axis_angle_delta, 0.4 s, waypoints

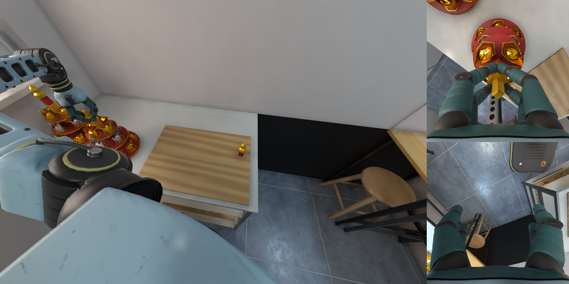R 299 -367 1062, 0 0 -100, 0 100 0, 112, tips 19 -66 131, 19 66 131, -19 66 131, -19 -66 131. L 173 733 987, 0 0 -100, 94 -34 0, 0, tips 18 6 131, 19 -8 131, -19 -8 130, -19 9 130. Base. Head 36 52. Camera 112 45 1395, 50 36 -79, 59 -81 0

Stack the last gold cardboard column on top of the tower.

right position: 0.0 0.0 0.0; rotation: -0.54 0.84 0.00 0.4; thumb: 0.0 0.0 0.0; index: 0.0 0.0 0.0; middle: 0.0 0.0 0.0; ring: 0.0 0.0 0.0
left position: 0.2 -0.1 -0.4; rotation: 0.00 0.04 -1.00 1.0; thumb: 0.0 -0.2 0.0; index: 0.0 0.3 -0.1; middle: 0.0 0.3 -0.1; ring: 0.0 -0.3 -0.1
base: 0.0 0.0 0.0
head: -0.1 0.0
